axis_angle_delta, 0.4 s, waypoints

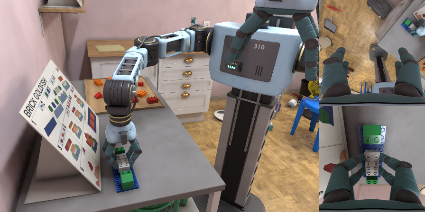R 608 -162 46, 0 1 -100, -83 56 1, 25, tips 19 -20 130, 19 21 131, -19 21 131, -19 -20 131. L 557 165 406, 0 0 -100, 0 -100 0, 112, tips 19 66 131, 19 -66 131, -19 -66 131, -19 66 131. Base. Camera 997 248 511, -72 -52 -45, -60 80 4

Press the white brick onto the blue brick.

right position: 0.0 0.0 0.0; rotation: -0.15 0.98 0.10 0.2; gripper: 1.4; thumb: 0.0 0.1 0.0; index: 0.0 0.0 -0.1; middle: 0.0 0.0 -0.1; ring: 0.0 0.1 0.0
left position: 0.2 -0.1 0.0; rotation: 0.25 0.95 -0.17 0.1
base: 0.0 0.0 0.0
